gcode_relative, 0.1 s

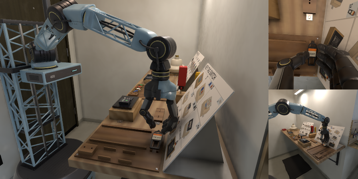R 920 -274 63, 0 0 -100, 99 13 0, 23, tips 0 -24 175, 30 21 178, 0 22 178, -30 21 178. Base. Camera 1051 -843 384, -36 88 -30, 93 37 -1

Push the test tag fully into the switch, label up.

G91 G1 X0.2 Y0.4 Z-6.7 A0.0 B0.0 C0.0 S22.8
